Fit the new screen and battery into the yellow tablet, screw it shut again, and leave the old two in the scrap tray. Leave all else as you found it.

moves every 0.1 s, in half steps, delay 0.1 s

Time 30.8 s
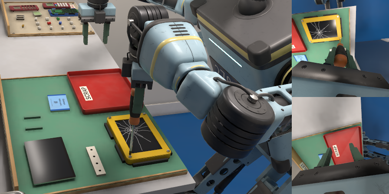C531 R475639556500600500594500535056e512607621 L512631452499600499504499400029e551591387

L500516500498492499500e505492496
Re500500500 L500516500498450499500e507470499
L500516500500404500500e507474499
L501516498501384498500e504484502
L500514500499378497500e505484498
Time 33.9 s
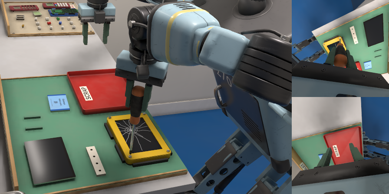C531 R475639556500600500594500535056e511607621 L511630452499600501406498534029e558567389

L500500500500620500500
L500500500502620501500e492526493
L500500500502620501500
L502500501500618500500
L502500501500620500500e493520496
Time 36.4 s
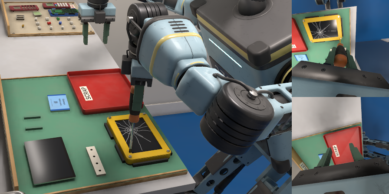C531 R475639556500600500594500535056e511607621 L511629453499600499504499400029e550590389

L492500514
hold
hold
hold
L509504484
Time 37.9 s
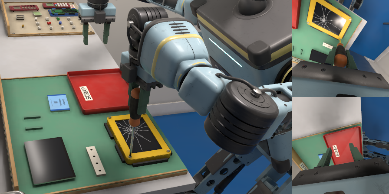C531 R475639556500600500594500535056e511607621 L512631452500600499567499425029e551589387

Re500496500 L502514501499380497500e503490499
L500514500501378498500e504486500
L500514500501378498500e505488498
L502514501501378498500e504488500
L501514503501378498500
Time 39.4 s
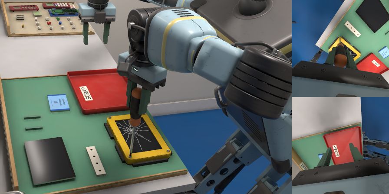C531 R475638556500600500594500535056e512606621 L511632452499600500425499567029e556572389

L499514502503428499500
hold
hold
hold
L500506500
L500498500504508500500
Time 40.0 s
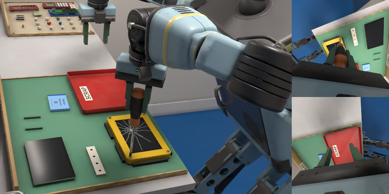C531 R475639556500600500594500535056e512606621 L511632452499600500402499519029e557570389

L500496500503548499500e501508494
L501496503502594501500
L501498503502616501500e493526492
L500502500502620501500
L500502500502620501500e490526497
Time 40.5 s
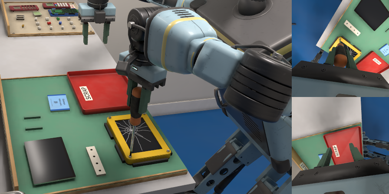C531 R475638556500600500594500535056e512606621 L512631452499600501437499578029e557573388

L500502500500618500500
L502500501501620498500e491520500
L502500501501620498500
L502500501501620498500
L502502501502620501500e494520499
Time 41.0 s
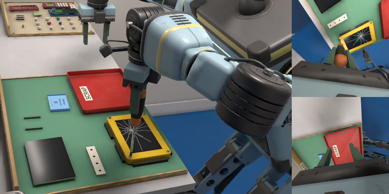C531 R475639556500600500594500535056e512606621 L512631452501600500542499591029e554580387

L500502500503620499500
L503500499501620498500
L502500501501620498500e492518502
L500500500501620498500
L500502500501620498500e496514500
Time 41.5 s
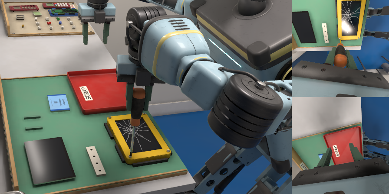C531 R475638556500600500594500535056e512606621 L512631452501600499600499501029e552585387

L500502500502618501500
L500502500502620501500
L500500500500620500500e495518502
L500500500500620500500
L500500500500620500500e498512499
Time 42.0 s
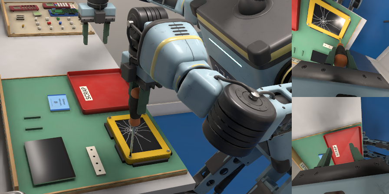C531 R475639556500600500594500535056e512606621 L512631452500600498554499416029e551590387

L500500500501620498500
L500500500501614498500
L500500500502570501500e500504500
L500500500502526501500
hold
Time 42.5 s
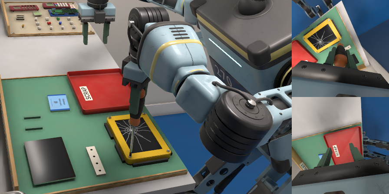C531 R475638556500600500594500535056e512606621 L512631452499600499460499408029e551593387

hold
L498508499
L499514497500490500500e501502498
L499514497500450500500e506474497
L499514497500406500500e508470498
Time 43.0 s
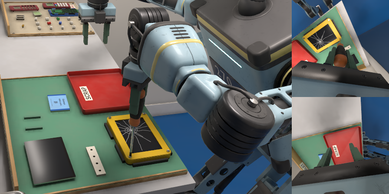C531 R475639556500600500594500535056e511607621 L512631452499600499466499406029e551593387

L501512498498384499500e504482500
L501512498498378499500e501488503
L501512498498378499500e504484502
L501512498498378499500e504484500
L501512498498378499500e501490503
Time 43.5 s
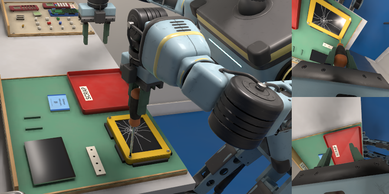C531 R475639556500600500594500535056e512606621 L512631452500600499566499425029e553586387

L501512498499378497500e504484502
L499512497499378497500
L501512498499380497500
L501512498499384497500e504486502
L501512498499390497500e501492503
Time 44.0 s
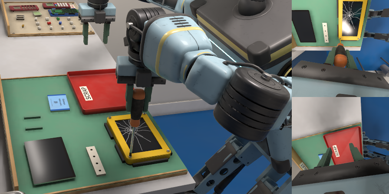C531 R475639557500600500594500535056e512606621 L512631452501600500597499526029e554582387

L501512498499388497500
L500512500499382497500
L500512500499380497500
L500512500499378497500e505482503
L501512498499378497500e511474501
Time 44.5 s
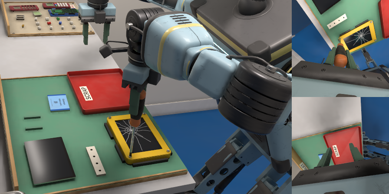C531 R475639556500600500594500535056e512606621 L511631451500600501524499597029e555578387

L500510500498378499500
L500510500498380499500
L500510500500378500500e506480506
L501510498500378500500e510472508
L501510498500380500500e509472509
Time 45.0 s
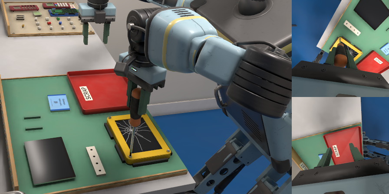C531 R475639556500600500594500535056e512606621 L511631451499600501423499564029e557572388

L498510499500414500500e505482507
L498510499500462500500
L498510499500490500500
hold
hold
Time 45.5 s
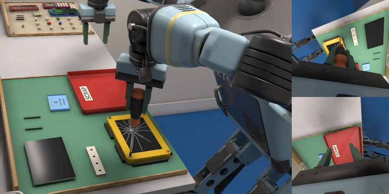C531 R475638556500600500594500535056e512606621 L511631451499600501402499519029e559567390

L500504500
L500496500
L500494500500534500500
L500496500500584500500
L500500500502612501500e492528489
L500500500502618501500
L500498500500620500500e491524495
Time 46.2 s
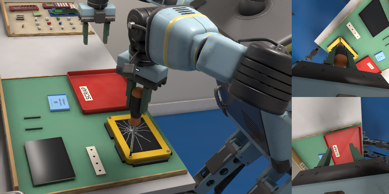C531 R475638556500600500594500535056e512606621 L511631451499600501424499565029e558571388

L502500501500620500500
L502500501500620500500e490524497
L500500500500620500500
L500500500502620501500e492522498
L502502501502620501500
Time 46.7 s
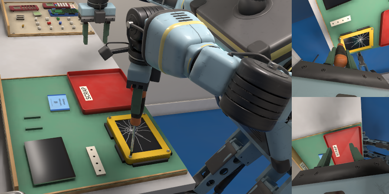C531 R475638556500600500594500535056e512606621 L512630451501600501525499597029e555578387

L502500501500620500500e493516501
L501500498500620500500
L500500500500620500500
L501500498502620501500e493520501
L500500500500620500500
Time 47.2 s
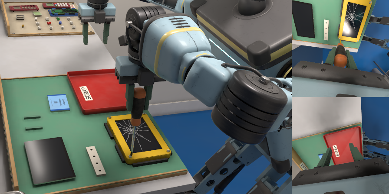C531 R475639556500600500594500535056e512606621 L512631451501600500598499519029e553584387

L498502499502620501500e496516500
L500502500502620501500
L500500500502620501500e498512499
L498500499502620501500
L498500499502620501500
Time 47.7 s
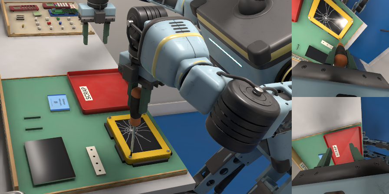C531 R475639556500600500594500535056e512606621 L512631451500600499560499420029e552588387

L500502500500620500500e496518500
L499500502500618500500
L500500500500584500500e501504498
L500500500500536500500
hold
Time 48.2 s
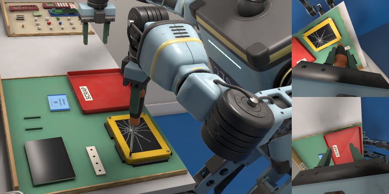C531 R475638556500600500594500535056e511606621 L511631451499600499463499407029e551592387

hold
L499504502
L499510502500492500500
L500510500500450500500e505476498
L500510500500406500500e510466499
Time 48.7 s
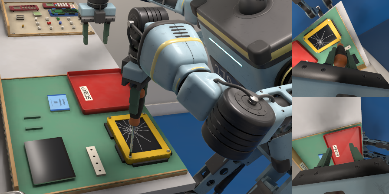C531 R475639556500600500594500535056e512606621 L511631452499600499462499408029e551592387

L500510500500382500500e506474501
L500508500498378499500e504482500
L500508500498378499500
L500508500498378499500
L501508498498378499500e504486500
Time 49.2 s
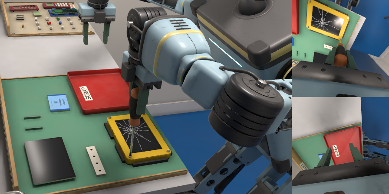C531 R475638556500600500594500535056e512606621 L512631452500600499557499418029e553584387

L501508498498378499500e506480501
L501508498498378499500e506480501
L502508501498380499500e504486502
L502508501499386497500e503494499
L500508500499392497500
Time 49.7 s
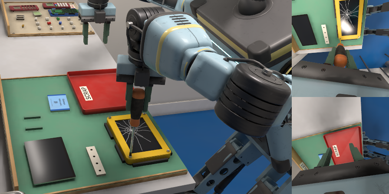C531 R475638556500600500594500535056e512606621 L512631452501600499599500516029e554580387

L500508500501390498500
L502508501501382498500
L502508501501380498500e509480500
L502508501501380498500e510474503
L499508502501378498500e509474505
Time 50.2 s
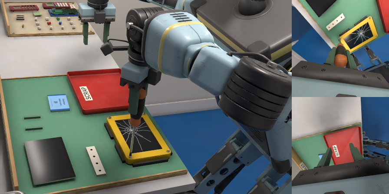C531 R475639556500600500594500535056e512606621 L511631452500600501535499594029e555576387

L499508502501378498500e507480504
L499508502501378498500e508476507
L500508500500378500500
L500508500500380500500
L500508500502380501500e509474509
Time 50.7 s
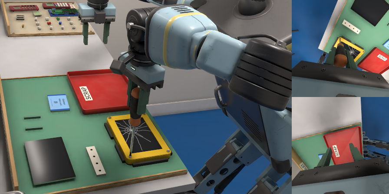C531 R475639556500600500594500535056e512606621 L511631452500600501430499571029e558568390

L500508500502414501500
L499508502500462500500
hold
L497508501502498501500
hold
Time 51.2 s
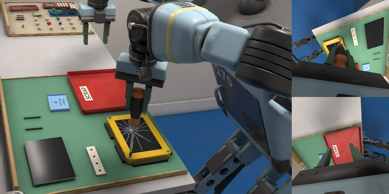C531 R475639556500600500594500535056e512606621 L511631452499600500402499519029e559564391

hold
L500502500
L500494500502502501500
L500490500502536501500
L499492502502584501500e495518493
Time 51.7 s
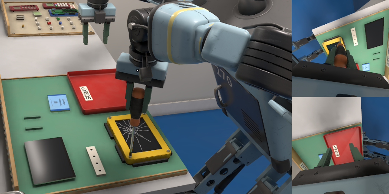C531 R475639556500600500594500535056e512606621 L511631451499600501402499519029e559564391

L500500500500612500500e490526492
L499500502500618500500
L500500500500620500500
L500500500502620501500e490528492
L502500501502620501500
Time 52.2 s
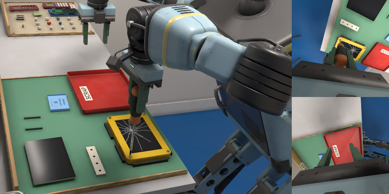C531 R475639556500600500594500535056e512606621 L511630452500600501459499591029e557571388

L502500501500620500500e492518498
L502502501500620500500
L500500500500620500500
L500500500502622501500e492522498
L500500500502622501500
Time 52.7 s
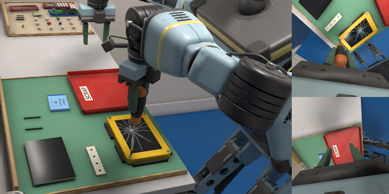C531 R475639556500600500594500535056e512606621 L512630452502600501564499576029e555578387

L502500501499620502500
L502500501500618500500e495520497
L500500500502620501500
L498500499502620501500e496516498
L501500498500620500500
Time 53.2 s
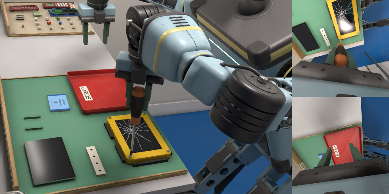C531 R475639556500600500594500535056e512606621 L512630452501600499599499486029e553584387

L500500500500620500500e496516498
L500500500502620501500
L500500500502620501500e496516500
L500500500500620500500
L499500502500620500500e498510499
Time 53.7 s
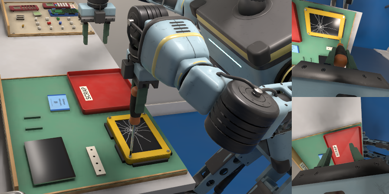C531 R475638556500600500594500535056e512606621 L512630452500600499519499402029e552589387

L499500502500584500500
L498500499500536500500
hold
hold
L500506500
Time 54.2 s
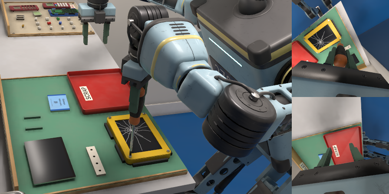C531 R475639556500600500594500535056e512606621 L511630452499600499460498408029e551590387

L501512498500492500500
Re500498500 L501510498500450500500e509476496
Re498506499 L499508497500406500500e508462498
L499508497498384499500e506474501
L500506500498380499500e503482504
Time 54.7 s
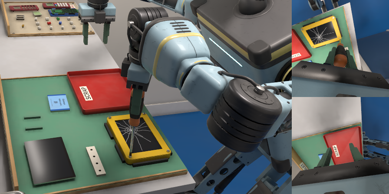C531 R475638556500600500594500535056e512606621 L511631452499600499494499400029e552586386

L500506500498378499500
L500506500498378499500
L500506500498378499500e505478503
L500506500498378499500
L500506500498386499500
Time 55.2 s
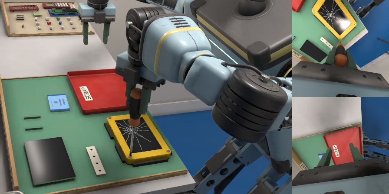C531 R475639556500600500594500535056e511607621 L511631452501600499587499451029e554581387

L500506500498392499500
L500506500498390499500
L500506500498384499500
L500506500498380499500
L500506500501378498500e508478502
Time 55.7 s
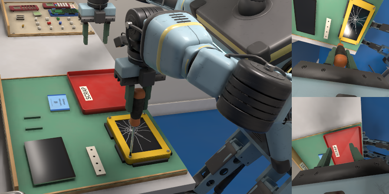C531 R475639556500600500594500535056e511607621 L511631452501600500585499552029e555578388

L501506498501378498500
L500506500500380500500
L500506500498378499500e509476505
L498506499500378500500
L498506499500378500500e510472508
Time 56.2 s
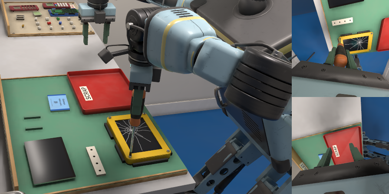C531 R475639556500600500594500535056e511607621 L511631452500600501502499600029e557571388

L498506499500378500500
L498506499500380500500e509470512
L498506499500380500500
L500506500500414500500
L500506500499462502500
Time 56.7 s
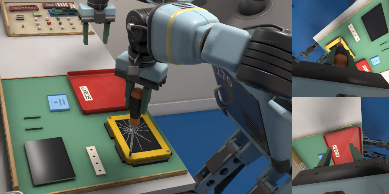C531 R475639556500600500594500535056e511607621 L511631451500600501406499535029e560564391

hold
hold
L498498499
L498490499500508500500
L499490502500550500500e499504497
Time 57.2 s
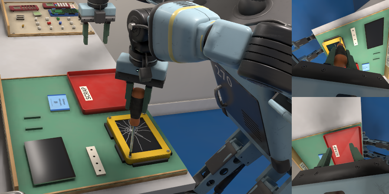C531 R475639556500600500594500535056e511607621 L511631451499600501402499519029e560563391

L499494502499594502500e495516493
L500498500502616501500
L502500501502620501500e491530488
L500502500500620500500
L501500503500620500500
